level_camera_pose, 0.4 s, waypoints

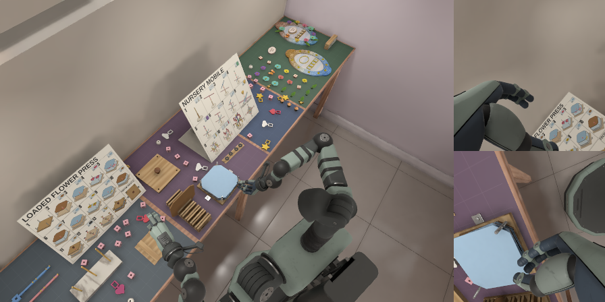R 115 1296 638, -91 28 30, 25 96 -15, 8, tips 12 29 104, 19 49 105, 5 50 105, -8 34 55. L -196 1021 345, -44 71 55, 45 71 -55, 63, tips 12 -1 105, 20 -77 105, 5 -77 106, -8 -34 55. Base. Camera 1407, 4 84 54, 100 -4 0
R529824409409528530525596485008t500500500i500500500m500500500r500500500 L451755336456571555545571445063t500500500i500500500m500500500r500500500 B500500500

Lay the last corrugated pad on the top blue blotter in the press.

R519824409402515512518596523012t501497500i501503500m500502500
